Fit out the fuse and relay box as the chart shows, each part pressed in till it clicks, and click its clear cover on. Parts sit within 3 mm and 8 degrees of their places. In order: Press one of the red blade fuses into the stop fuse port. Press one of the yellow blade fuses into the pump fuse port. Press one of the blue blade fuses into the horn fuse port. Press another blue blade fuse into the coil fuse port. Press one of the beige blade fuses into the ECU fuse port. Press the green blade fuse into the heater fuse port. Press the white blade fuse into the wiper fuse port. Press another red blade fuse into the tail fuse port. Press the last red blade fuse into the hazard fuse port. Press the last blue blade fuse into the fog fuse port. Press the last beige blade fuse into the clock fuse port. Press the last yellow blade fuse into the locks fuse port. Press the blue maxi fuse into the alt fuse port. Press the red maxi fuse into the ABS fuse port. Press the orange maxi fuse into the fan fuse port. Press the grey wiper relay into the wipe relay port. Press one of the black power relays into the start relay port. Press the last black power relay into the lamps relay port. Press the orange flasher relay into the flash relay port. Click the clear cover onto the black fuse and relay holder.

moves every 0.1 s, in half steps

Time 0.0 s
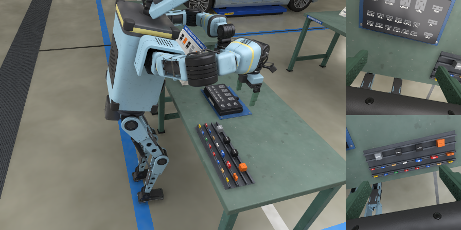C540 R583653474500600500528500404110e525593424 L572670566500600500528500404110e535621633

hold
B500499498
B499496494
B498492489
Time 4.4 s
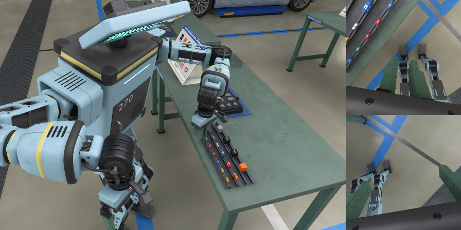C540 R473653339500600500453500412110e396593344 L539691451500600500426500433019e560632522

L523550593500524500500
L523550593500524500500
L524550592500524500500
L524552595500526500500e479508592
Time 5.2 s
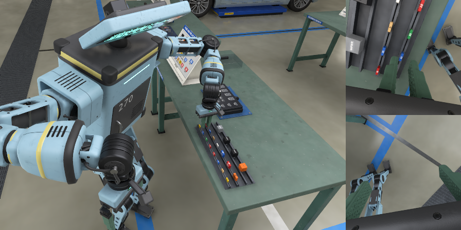C540 R473653339500600500453500412110e396593344 L550713493500600500406500465019e552637565

L524532595500522500500
L520524579500514500500
L516516559501506499500
L509508530
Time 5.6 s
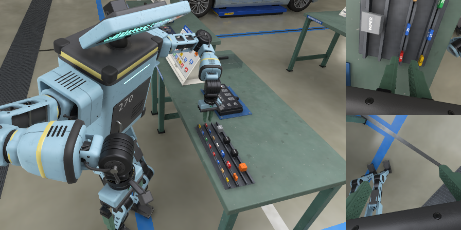C540 R473652339500600500453500412110e396593344 L554718509500600500404500474019e543636579

L501502510501500501500
L500500500
hold
L500502500
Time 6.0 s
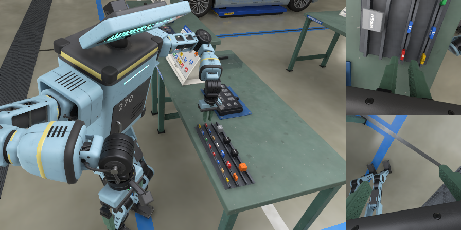C540 R473653339500600500453500412110e396593344 L554718509500600500403500474019e542636580

L501518499
L501536499
L501542499e508510488
L501536499
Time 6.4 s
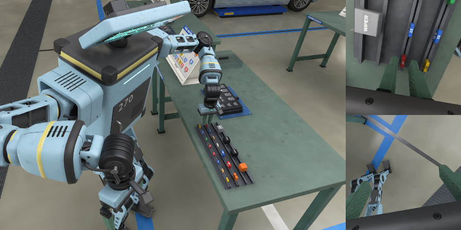C540 R473652339500600500453500412110e396593344 L555725509500600500404500474019e544638578

L501522499
L500512500
hold
L500500500
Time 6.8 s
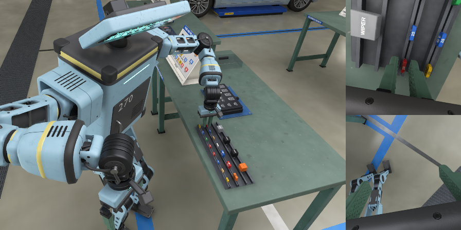C540 R473653339500600500453500412110e396593344 L555728509500600500404500474019e544639577

L499500501500500500482
hold
L500500500
hold
